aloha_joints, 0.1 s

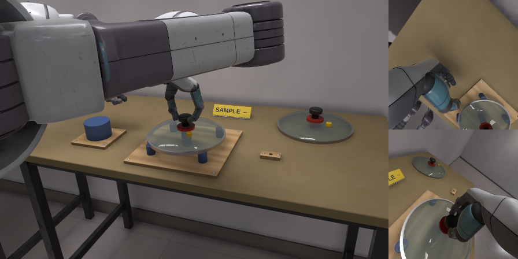R joints -64 147 82 96 71 -115 153, 736 -188 117, 0 0 -100, -4 -100 0, 34, tips 17 30 153, 34 85 154, 8 82 154. L joints 118 36 -96 80 107 -75 116, 811 69 153, -22 -79 -57, -15 -55 82, 43, tips 21 -27 153, 30 -89 155, 6 -90 154. Torso joints 429. Camera -171 -568 525, 85 33 -42, 34 -94 -5
[2.053, 0.633, -1.680, 1.403, 1.874, -1.311, 2.018, 0.36, 0.021, -0.027, 0.153, 0.030, -0.089, 0.155, 0.006, -0.090, 0.154, -1.121, 2.561, 1.433, 1.679, 1.247, -2.007, 2.677, 0.28, 0.017, 0.030, 0.153, 0.034, 0.085, 0.154, 0.008, 0.082, 0.154, 0.429]

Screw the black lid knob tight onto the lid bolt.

[2.051, 0.632, -1.680, 1.401, 1.874, -1.310, 2.017, 0.36, 0.022, -0.027, 0.153, 0.030, -0.089, 0.155, 0.006, -0.091, 0.154, -1.127, 2.558, 1.436, 1.676, 1.236, -1.997, 2.643, 0.29, 0.017, 0.029, 0.153, 0.034, 0.086, 0.154, 0.008, 0.083, 0.153, 0.430]
